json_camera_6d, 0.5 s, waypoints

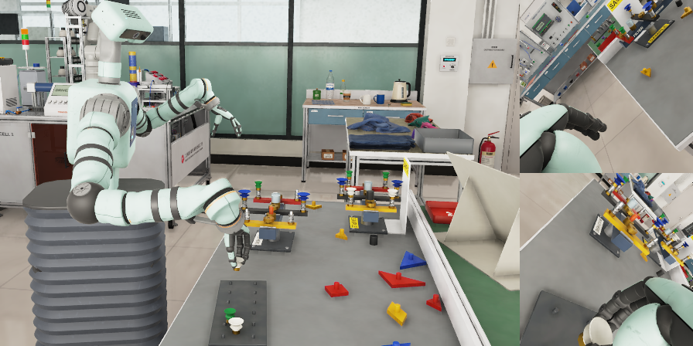R -51 205 1275, 0 97 23, 47 -20 86, 15, tips 13 24 104, 20 53 105, 5 51 105. L -132 -148 2118, -1 97 23, -100 -2 4, 81, tips 13 10 103, 18 -89 104, 3 -90 105. Base. Camera 1382, 1 -97 -23
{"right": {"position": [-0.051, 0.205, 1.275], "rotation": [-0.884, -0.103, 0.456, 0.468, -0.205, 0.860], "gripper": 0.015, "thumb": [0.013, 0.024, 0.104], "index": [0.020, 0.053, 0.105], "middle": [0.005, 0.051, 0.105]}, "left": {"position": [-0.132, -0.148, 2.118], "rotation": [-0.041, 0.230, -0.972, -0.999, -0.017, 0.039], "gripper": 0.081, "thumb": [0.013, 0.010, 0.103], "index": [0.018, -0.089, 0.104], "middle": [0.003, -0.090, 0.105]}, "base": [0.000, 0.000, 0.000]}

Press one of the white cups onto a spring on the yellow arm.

{"right": {"position": [-0.045, 0.129, 1.366], "rotation": [-0.885, -0.114, 0.452, 0.466, -0.202, 0.861], "gripper": 0.000, "thumb": [0.014, 0.036, 0.101], "index": [0.019, 0.046, 0.103], "middle": [0.005, 0.045, 0.103]}, "left": {"position": [-0.132, -0.147, 2.118], "rotation": [-0.042, 0.225, -0.974, -0.999, -0.022, 0.038], "gripper": 0.081, "thumb": [0.013, 0.010, 0.103], "index": [0.018, -0.089, 0.104], "middle": [0.003, -0.090, 0.105]}, "base": [0.000, 0.000, 0.000]}
